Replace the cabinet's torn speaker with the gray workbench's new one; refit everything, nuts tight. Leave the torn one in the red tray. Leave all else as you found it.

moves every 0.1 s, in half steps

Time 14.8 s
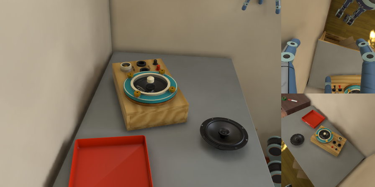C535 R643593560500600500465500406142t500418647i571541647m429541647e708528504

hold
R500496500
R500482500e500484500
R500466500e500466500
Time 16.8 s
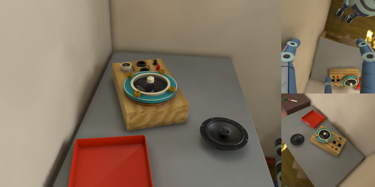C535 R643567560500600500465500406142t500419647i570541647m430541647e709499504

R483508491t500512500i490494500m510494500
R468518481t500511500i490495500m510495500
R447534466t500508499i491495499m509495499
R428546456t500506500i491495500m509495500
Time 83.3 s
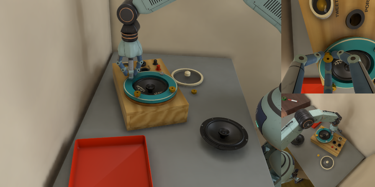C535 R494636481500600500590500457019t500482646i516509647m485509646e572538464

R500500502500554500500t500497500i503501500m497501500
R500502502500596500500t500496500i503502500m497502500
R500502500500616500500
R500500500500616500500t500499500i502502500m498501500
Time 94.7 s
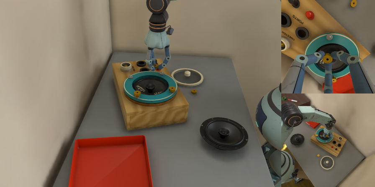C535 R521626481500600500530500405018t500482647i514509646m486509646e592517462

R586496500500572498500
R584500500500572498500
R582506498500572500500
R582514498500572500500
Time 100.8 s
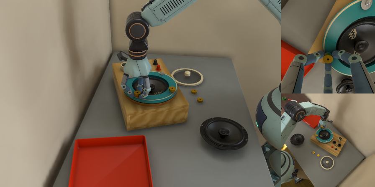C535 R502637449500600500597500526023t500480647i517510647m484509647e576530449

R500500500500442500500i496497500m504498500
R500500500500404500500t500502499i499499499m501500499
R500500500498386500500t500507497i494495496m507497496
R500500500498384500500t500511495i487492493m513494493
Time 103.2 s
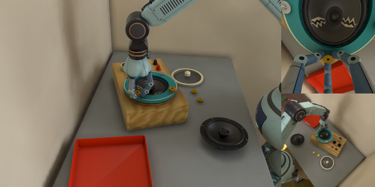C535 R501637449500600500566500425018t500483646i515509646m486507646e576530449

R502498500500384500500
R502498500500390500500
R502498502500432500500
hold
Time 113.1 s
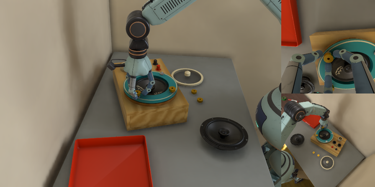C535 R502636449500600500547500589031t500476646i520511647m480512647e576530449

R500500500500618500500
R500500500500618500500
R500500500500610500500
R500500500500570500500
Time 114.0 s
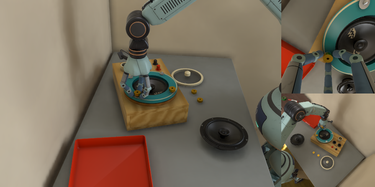C535 R502636449500600500597500522026t500479647i518511647m482511647e576530449

R500500500500492500500t500505500i495497500m505497500
R500500500500482500500t500499500i495497500m505497500
R500500500500444500500t500499500i500499500m505497500
R500500500500404500500t500503499i497497498m503498498
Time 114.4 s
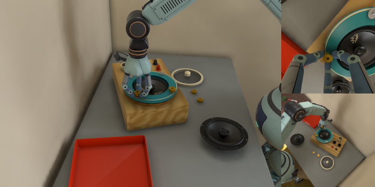C535 R502636449500600500586500551022t500479647i516510648m485508648e576530449

R500500500500384500500t500508497i492495495m508496495
R498502500500382500500t500511496i487492493m512494493
R498500500500384500500t500510496i486491493m513494493
R500500498500384500500i487491493
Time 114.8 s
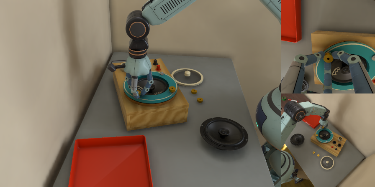C535 R502636449500600500514500599018t500483646i515510647m485507646e576530449

R500500498500384500500
R500500498500382500500i488490493
R500500498500384500500
R500500498500382500500
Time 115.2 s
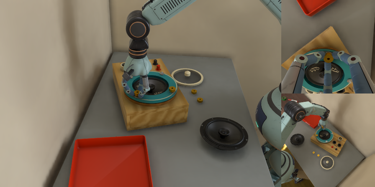C535 R502636449500600500432500573018t500483646i515511647m485507646e576530449

R500500498500384500500
R500500498500382498500
R500500496500382498500
R500500496500382500500m514495494
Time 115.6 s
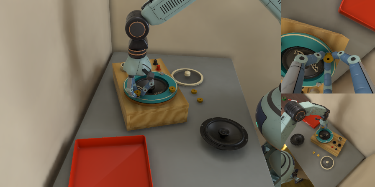C535 R501636449500600500400500493018t500483646i514510647m485507646e576530449

R502500496500384500500
R502500498500382500500
R502500498500384498500
R502500498500384498500m515496493
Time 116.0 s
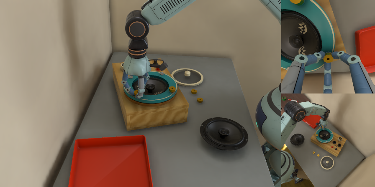C535 R501636449500600500442500418018t500483646i514510647m485508647e576530449

R504500498500382500500
R504500498500380500500
R504500498500384500500
R504500498500384498500
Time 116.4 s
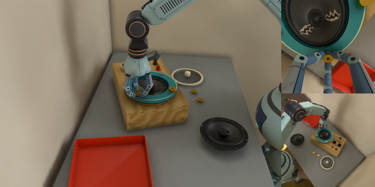C535 R501636449500600500529500404019t500482646i514510647m485508647e576530449

R504500500500384498500
R504502500500384500500
R504500500500384500500
R502500502500390500500
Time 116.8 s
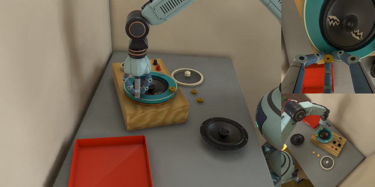C535 R501636449500600500592500461018t500482646i515510647m486508646e576530449

R502502502500432500500
R502500502500476500500
hold
hold
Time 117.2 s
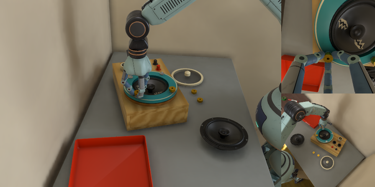C535 R502636449500600500598500480018t500482646i515510647m486508646e576530449

R502502502500506500500t500507497i490494495m510497495
R502502502500516500500t500502499i497498499m504499499
R500500502500556500500t500499500i501501500m499501500
R500500502500598498500t500497500i503502500m497502500
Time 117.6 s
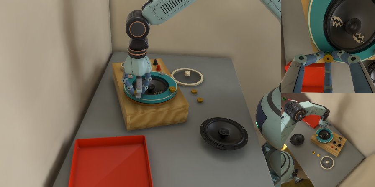C535 R501636449500600500588500453022t500481647i516510647m484509647e576530449

R502502502500614498500t500495500i504502500m496502500
R502502500500620500500
R500500500500620500500t500499500m497502500
R500500500500618500500
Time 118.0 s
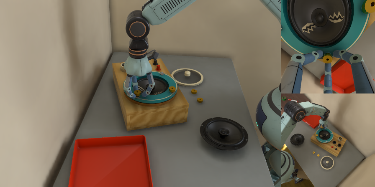C535 R502636449500600500517500402029t500477646i519512647m481511647e576530449

R500500500500616500500t500500501
R500500498500618500500t500499500i501500500
R500500500500618498500
R500500500500618498500
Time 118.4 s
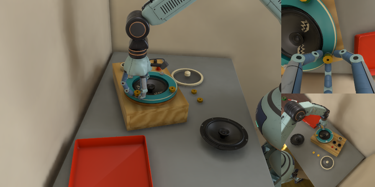C535 R502636449500600500434500425031t500476647i520512647m480511647e576530449

R500500500500616500500
R500500500500616500500
R500500500500616500500
R500500500500618500500
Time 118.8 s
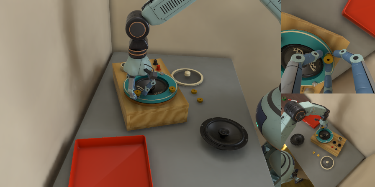C535 R502636449500600500400500503031t500476647i520512647m480511647e576530449

R500500500500620500500
R500500500500620500500
R500500500500618500500
R500500500500616500500
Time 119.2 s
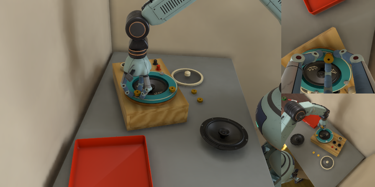C535 R502636449500600500441500580031t500476647i520512647m480511647e576530449

R500500500500618500500
R500500500500618500500
R500500500500618500500
R500500500500616500500
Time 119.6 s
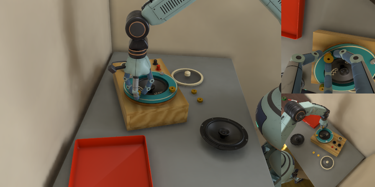C535 R502636449500600500526500597031t500476647i520512647m480511647e576530449

R500500500500618500500
R500500500502618500500
R500500500502616500500
R500500500500610500500
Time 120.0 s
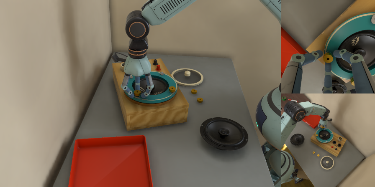C535 R502636449500600500591500541031t500476646i520512647m480511647e576530449

R500500500500570500500
hold
R500500500500502500500
hold
R500500500t500505500i495497500m505497500
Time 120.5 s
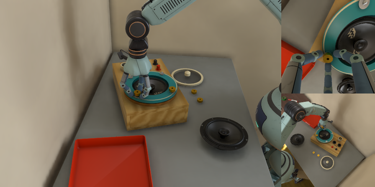C535 R502636449500600500598500522031t500476646i520512647m480511647e576530449

hold
R500500500500498500500t500505500i495497500m505497500
R500500500500492500500t500501500i495497500m505497500
R500500500500482500500i498498499m502499499
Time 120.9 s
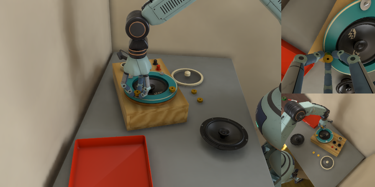C535 R502636449500600500596500527021t500480647i516509648m484508648e576530449

R500500500500444500500t500505498i494496497m506497497
R500500500500404500500t500509496i489493494m511495494
R500500500500384500500t500511495i487492492m513493493
R500500500500384500500
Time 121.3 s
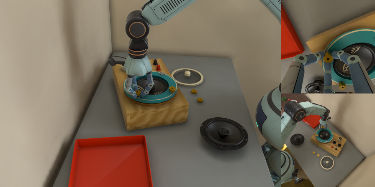C535 R502636449500600500555500583019t500482646i515509647m485507646e576530449

R500500498500384500500t500509496
R500498498500384500500i488491493m513495493
R500498498498382500500
R500498498498382500500
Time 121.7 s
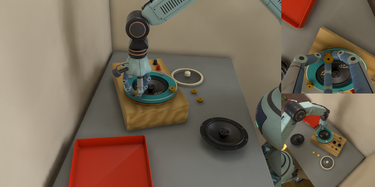C535 R502636449500600500471500596019t500483646i515510647m486508646e576530449

R500498498500382500500
R500498498500382500500
R500498498500384500500
R500498498500382500500
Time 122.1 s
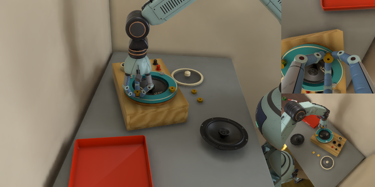C535 R502636449500600500407500536019t500483646i515510647m485508646e576530449

R500498498500384500500
R502498498500384500500
R502498498500382500500
R502498498500382500500
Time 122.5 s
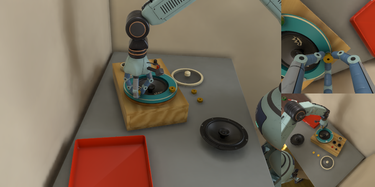C535 R501636449500600500413500450019t500483646i515510647m485508646e576530449

R502498498500384498500
R502498498500384498500
R502498498500382500500
R504498498500380500500t500508497i488490493m514495493
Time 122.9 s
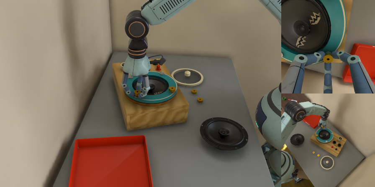C535 R501636449500600500483500401019t500482646i515509647m485508646e576530449

R504498498500380500500
R504498500500382500500
R502498500500384500500
R502498500500384500500
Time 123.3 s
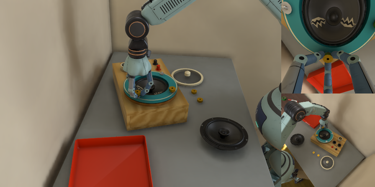C535 R501636449500600500567500425019t500482646i515509647m486508646e576530449

R502498500500384500500
R502498502500390500500
R502498502500432500500t500509496i488492493m513496494
R500498500500476500500
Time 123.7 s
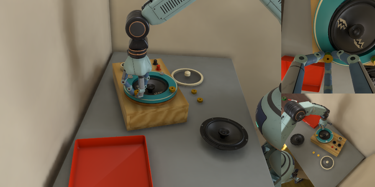C535 R502636449500600500598500479019t500482646i515508647m486508646e576530449

R500500500500496500500
hold
Rt500506498i492495496m508498497
R500500500500504500500t500502499i497498499m503499499
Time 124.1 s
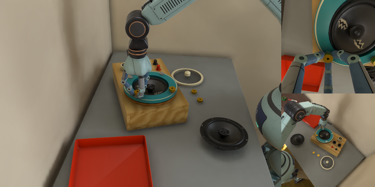C535 R502636449500600500598500480019t500482647i516509647m486508646e576530449

R500500500500516500500t500499500i501500500m499500500
R500500502500548500500t500497500i502501500m497501500
R500500502500578500500t500496500i504502500m496502500
R500500500500592500500
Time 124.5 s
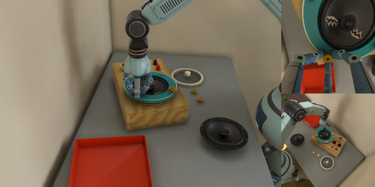C535 R502636449500600500580500440026t500478647i519510647m483510646e576530449

R500500500500596500500i503502500m498502500
R500500500500596500500m498502500
R500500500500590500500
R500500500500554500500
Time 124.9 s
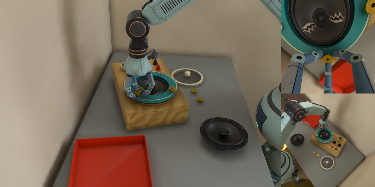C535 R502636449500600500526500403031t500477647i521512647m481512646e576530449

R500500500500518500500m499500500
Ri499500500
hold
Rt500505500i495497500m504498500
Ri495497500
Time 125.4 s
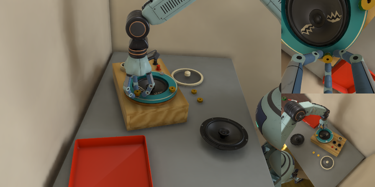C535 R502636449500600500522500403029t500478647i520511647m481511646e576530449

R500500500500498500500t500505500i495497499m504498500
R500500500500492500500t500501500i494497499m504497500
R500500498500482500500m500499500
R500500498500452500500t500504498i496498498m504498498
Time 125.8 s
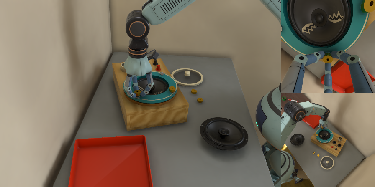C535 R502636449500600500529500404021t500480647i515508647m483509647e576530449

R500500500500422500500t500509497i493496496m508496496
R500498500500408500500t500511495i489494494m512494494
R500496500500406500500t500511495i488493494m512494494
R500496498500406500500
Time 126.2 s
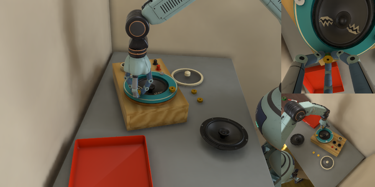C535 R502635449500600500581500442019t500482646i515508647m485509646e577530449

R500498498500414500500i488494493m511493494
R502498500500444500500
hold
R500500498500498500500
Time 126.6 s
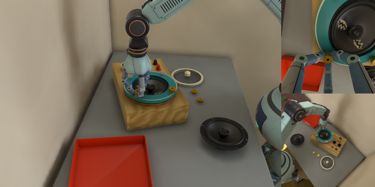C535 R502635449500600500598500480019t500482646i515507646m485509646e577530449

R500500498
R500498498
R502490500
R502480498500504500500
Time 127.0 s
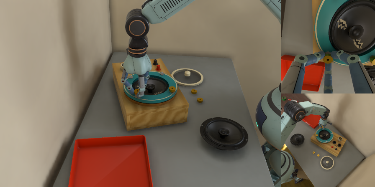C535 R502634449500600500598500480019t500482646i515508646m485509646e577529449

R510474488500526500500
R521472475500550500500
R533478463500566500500
R539484455500576500500
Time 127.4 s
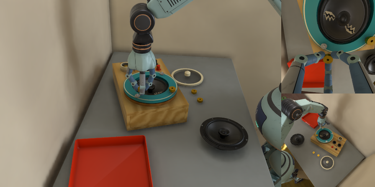C535 R506629444500600500586500449019t500482646i515508646m485509646e582524447

R541490451500578500500
R543496451500580500500
R543500451500580498500
R543506453498578498500
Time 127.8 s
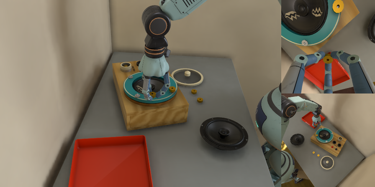C535 R515628433500600500542501409019t500482646i515508646m485509646e588519442

R539522457498578500500
R535536461500580500500
R531546465500580498500i488495495m511492494
R529550467500580498500
